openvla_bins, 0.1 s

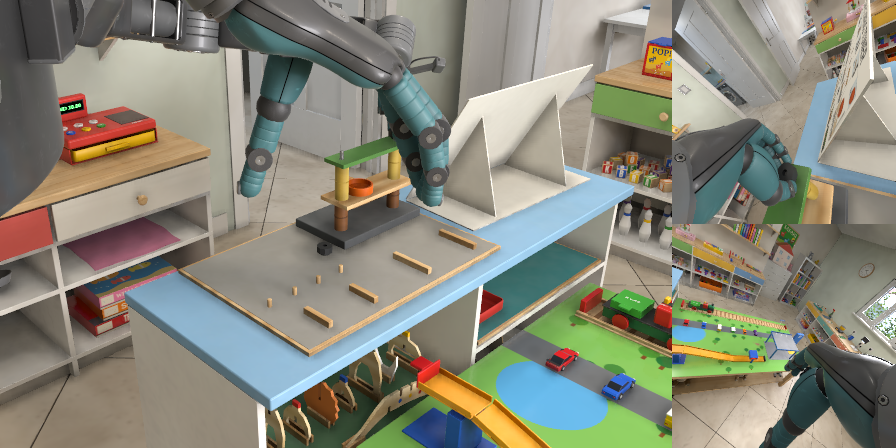R 1 -31 508, -1 90 44, 100 -3 7, 96, tips 15 -12 123, 21 106 124, 4 106 125, -13 107 122. L 118 -185 1478, -1 89 45, -6 45 -89, 21, tips 16 -29 124, 23 -66 125, 6 -65 124, -10 -40 63. Base. Camera 682, 1 -90 -44

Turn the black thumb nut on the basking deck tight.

128 128 128 128 128 128 255 128 128 128 128 128 128 128 128 128 128 128 128 128 128 128 127 162 146 17 128 129 128 128 128 128 128 128 128 128 128 128 128 128 128
